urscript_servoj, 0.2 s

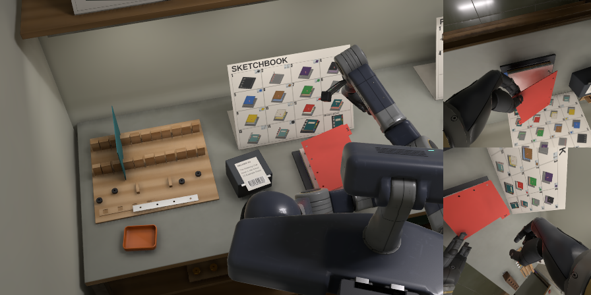R joints -23 90 -44 25 22 -99 -15, 621 18 290, -10 -65 -75, 73 47 -50, 9, tips 15 30 124, 15 64 126, 6 44 74, -10 40 66, -21 39 60. L joints -26 52 -51 55 -5 -109 -68, 518 -3 118, 61 78 -15, 3 17 99, 0, tips 18 -44 122, 20 -56 123, 6 -53 125, -10 -40 66, -21 -39 60. Torso joints 601. Base. Camera -494 141 1422, 61 18 -77, 23 -97 -4
servoj([-0.4014, 1.5697, -0.7659, 0.4350, 0.3815, -1.7306, -0.2541]) # right
rq_move(231) # right
set_thumb([0.015, 0.030, 0.124]) # right
set_index([0.015, 0.064, 0.126]) # right
set_middle([0.006, 0.044, 0.074]) # right
set_ring([-0.010, 0.040, 0.066]) # right
set_little([-0.021, 0.039, 0.060]) # right
servoj([-0.4518, 0.9158, -0.8976, 0.9687, -0.0789, -1.9058, -1.1900]) # left
rq_move(255) # left
set_thumb([0.018, -0.044, 0.122]) # left
set_index([0.020, -0.056, 0.123]) # left
set_middle([0.006, -0.053, 0.125]) # left
set_ring([-0.010, -0.040, 0.066]) # left
set_little([-0.021, -0.039, 0.060]) # left
set_torso([0.601])
set_base([0.000, 0.000, 0.0000])

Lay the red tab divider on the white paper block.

set_index([0.016, 0.064, 0.126]) # right
servoj([-0.4590, 0.9169, -0.8958, 0.9403, -0.0724, -1.8966, -1.1968]) # left
set_thumb([0.020, -0.071, 0.108]) # left
set_index([0.020, -0.042, 0.117]) # left
set_middle([0.005, -0.043, 0.119]) # left
